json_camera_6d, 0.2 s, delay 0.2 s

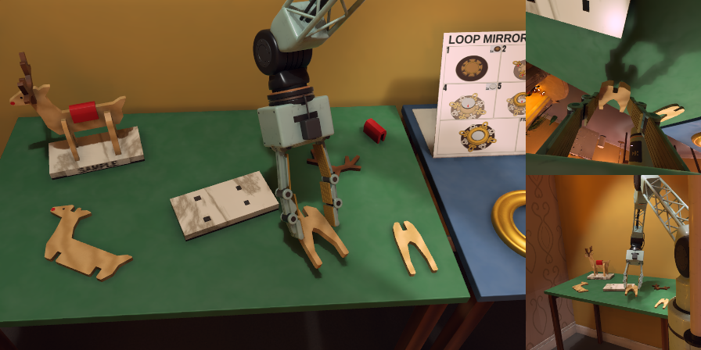R 102 91 967, 19 96 19, 87 -26 42, 71. Camera 856, 1 -68 -73
{"arm": {"position": [0.102, 0.091, 0.967], "rotation": [-0.453, -0.081, 0.888, 0.870, -0.256, 0.421], "gripper": 0.071}}

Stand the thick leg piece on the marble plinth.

{"arm": {"position": [0.067, 0.072, 0.961], "rotation": [-0.680, -0.180, 0.711, 0.727, -0.288, 0.623], "gripper": 0.062}}
